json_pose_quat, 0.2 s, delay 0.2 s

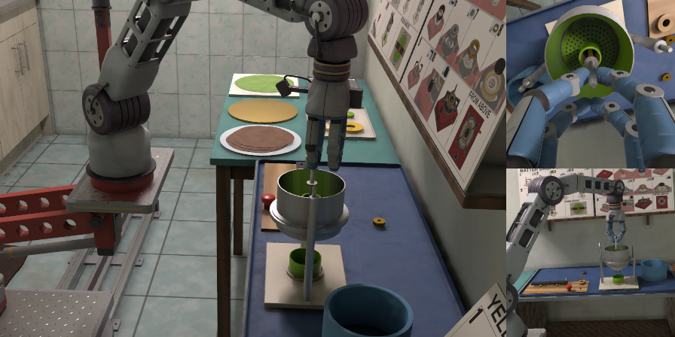R 785 -432 248, 0 0 -100, 25 97 0, 2, tips 18 -7 147, 18 11 147, -18 5 146, -18 -6 145. Camera 694 -1388 675, -3 91 -42, 100 4 2
{"arm": {"position": [0.785, -0.432, 0.248], "rotation": [0.002, -0.127, -0.992, -0.001], "gripper": 0.002, "thumb": [0.018, -0.007, 0.147], "index": [0.018, 0.011, 0.147], "middle": [-0.018, 0.005, 0.146], "ring": [-0.018, -0.006, 0.145]}}

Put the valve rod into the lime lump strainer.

{"arm": {"position": [0.785, -0.432, 0.240], "gripper": 0.000, "thumb": [0.018, 0.006, 0.141], "index": [0.018, -0.009, 0.138], "middle": [-0.018, -0.009, 0.138], "ring": [-0.018, 0.008, 0.138]}}
